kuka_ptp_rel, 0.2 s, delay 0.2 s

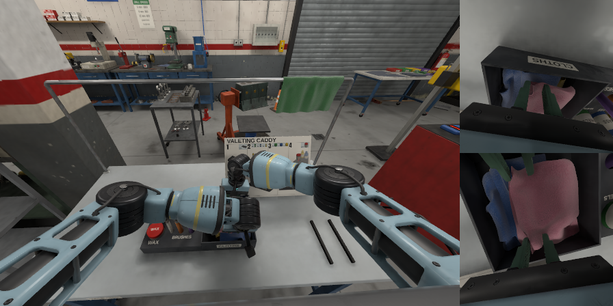R joints 80 9 -97 58 -88 71 -133, 501 -33 857, -12 15 -98, -1 99 15, 25. L joints 77 2 -103 90 55 -87 94, 379 -36 859, 25 15 -96, 0 99 15, 25. Torso joints 517. Base. Camera 98 -5 1455, 79 -4 -62, -5 -100 0

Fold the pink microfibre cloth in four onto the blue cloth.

R: PTP_REL {A1 0.46, A2 0.05, A3 -0.81, A4 -0.12, A5 -0.49, A6 1.27, A7 0.38}
L: PTP_REL {A1 -0.52, A2 -0.02, A3 0.80, A4 -0.08, A5 -0.46, A6 1.35, A7 0.28}
